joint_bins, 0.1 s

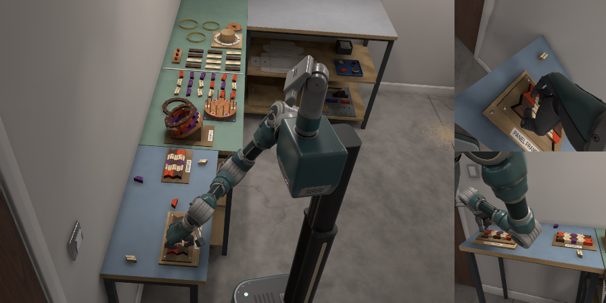R joints 27 10 -53 102 2 -100 51, 463 28 49, -18 -13 -97, 98 -6 -18, 13, tips 17 27 107, 17 66 108, 7 45 64, -10 42 57, -22 41 52. Torso joints 826. Base. Camera 570 1023 1433, -18 -72 -67, -98 20 5

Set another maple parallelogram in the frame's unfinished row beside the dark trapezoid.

134 133 129 122 142 146 107 52 128 128 128 128 128 128 128 128 130 128 128 132 128 129 129 128 128 128 128
